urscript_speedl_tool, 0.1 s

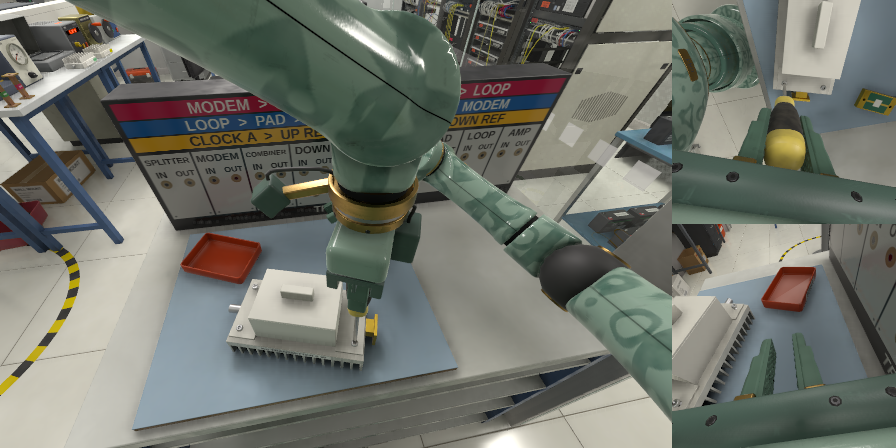R -8 364 410, -87 46 -19, -22 0 98, 20. L 29 272 175, 0 100 -1, 26 1 96, 29. Base. Head -7 44. Camera 492, 0 70 72, 100 0 0

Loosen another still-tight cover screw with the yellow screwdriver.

speedl(in_tool([0.000, 0.000, 0.000, 0.00, 0.00, 0.00]), a=5) # right
rq_move(209) # right
speedl(in_tool([-0.001, -0.004, -0.028, -0.01, -0.02, 1.25]), a=5) # left
rq_move(255) # left
set_base([0.000, 0.000, 0.00])
set_head([0.00, 0.00])
